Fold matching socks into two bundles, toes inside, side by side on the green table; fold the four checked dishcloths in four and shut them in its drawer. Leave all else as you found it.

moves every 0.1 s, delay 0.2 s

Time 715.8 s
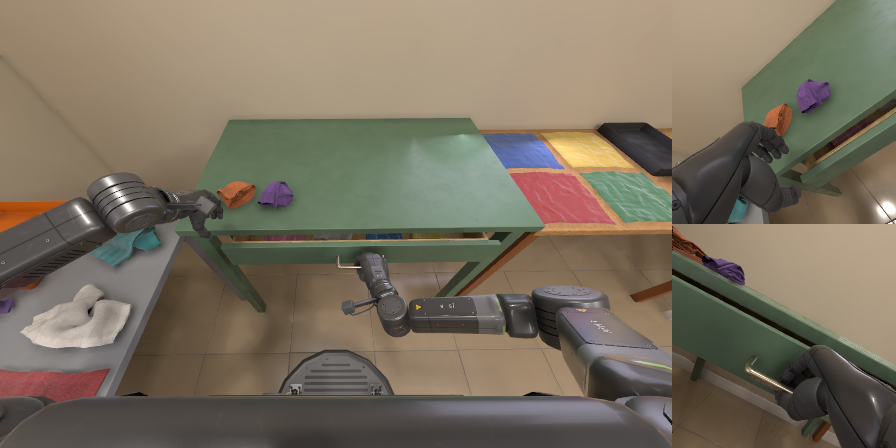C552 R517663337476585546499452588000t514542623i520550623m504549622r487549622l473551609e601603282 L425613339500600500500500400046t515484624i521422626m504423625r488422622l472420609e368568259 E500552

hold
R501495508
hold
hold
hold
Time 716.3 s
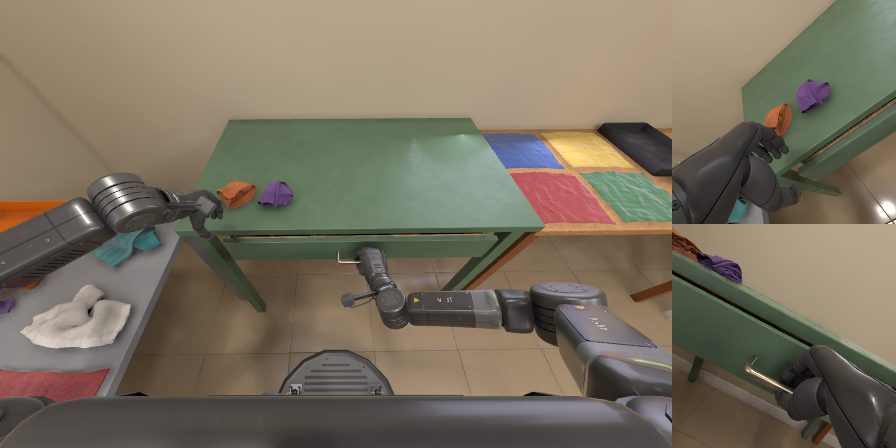C552 R517663340476585546499452588000t514542623i520550623m504549622r487549622l473551609e600602282 L425613339500600500500500400046t515484624i521422626m504423625r488422622l472420609e368568259 E500552

R501494507
R501494509
R501494510
R501494511
R501495510
R501494511
R501494511
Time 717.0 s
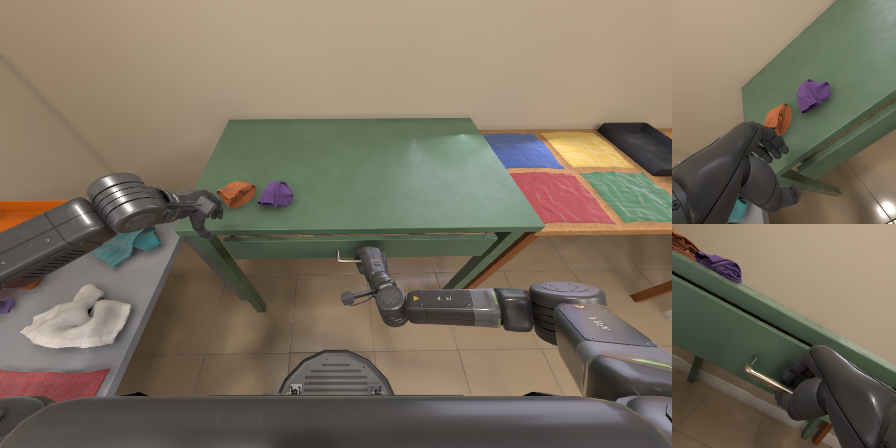C552 R517663341476585546499452588000t514542623i520550623m504549622r487549622l473551609e600602283 L425613339500600500500500400046t515484624i521422626m504423625r488422622l472420609e368568259 E500552

R501494511
R501494511
R501494510
R501494511
R501494511
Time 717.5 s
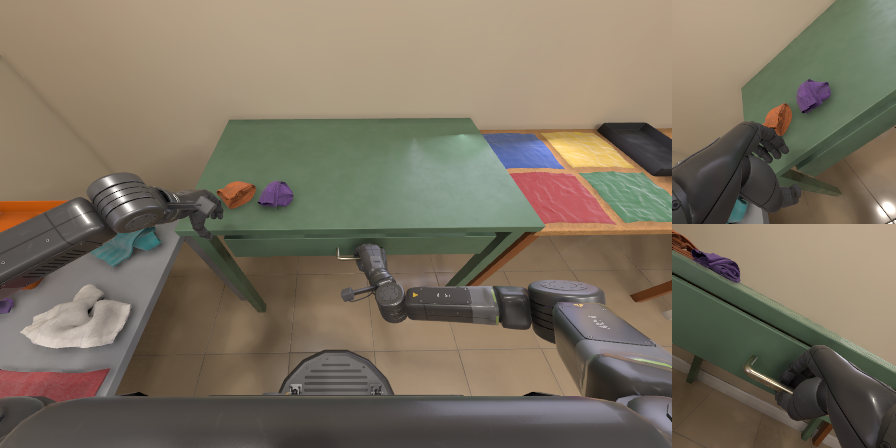C552 R517663344476585546499452588000t514542623i520550623m504549622r487549622l473551609e600602284 L425613339500600500500500400046t515484624i521422626m504423625r488422622l472420609e368568259 E500552

R501494511
R501494510
R501494510
R501494511
R501494511
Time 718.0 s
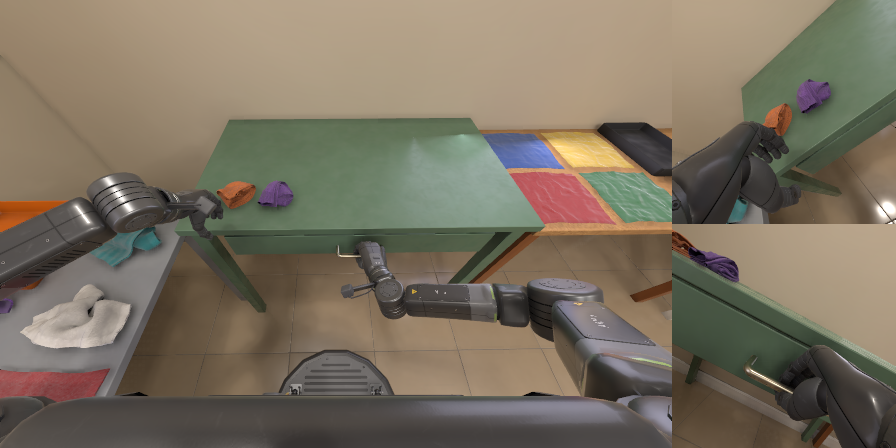C552 R517663346476585546499452588000t514542623i520550623m504549622r487549622l473551609e599602284 L425613339500600500500500400046t515484624i521422626m504423625r488422622l472420609e368568259 E500552

R501494511e498496507
R501494511e498495507
R501494512
R501494512
R501500501500500500500
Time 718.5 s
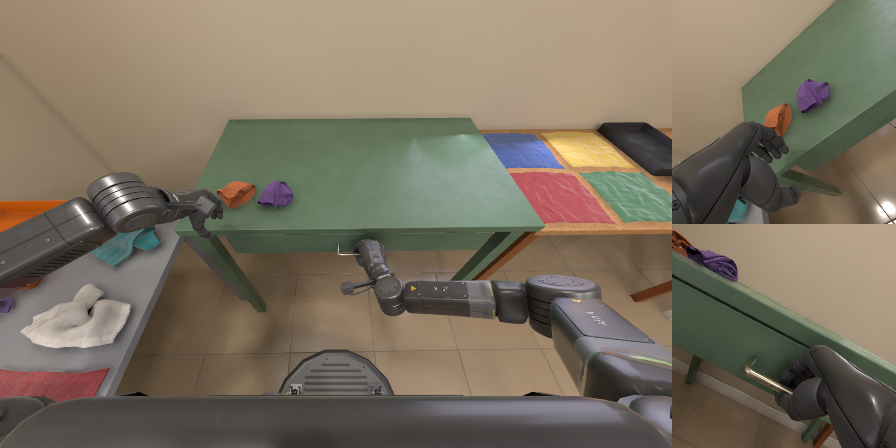C552 R517663347476585546499452588000t514541623i520550623m504549622r487549622l473550609e598601286 L425613339500600501500501400046t515484624i521422626m504423625r488422622l472420609e368568259 E500552

hold
hold
hold
hold
hold
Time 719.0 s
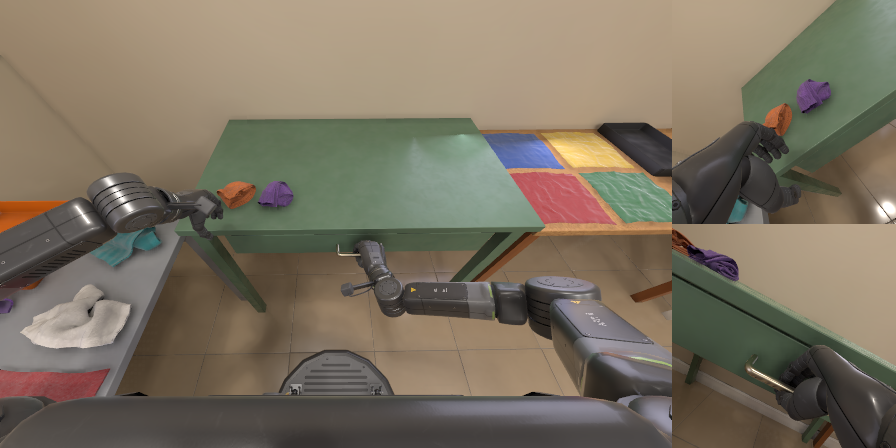C552 R517664346476585546499452588000t514544622i520551624m504550622r487549622l473550609e599602285 L425613338500600500500500400046t515484624i521422626m504423625r488422622l472420609e368568259 E500552

R501497501t504522490i499490496m500498500r500501500l500501500
R501497500t503510496i500498499m500504501r500506500l499506501
R501496499t502494501i501508501m500508501r500512500l500509501
R501494498501501500500t501485502i501510501m500512502r500515501l500515500
R501492496t501484502i500511501m500512502r500510500l500511500
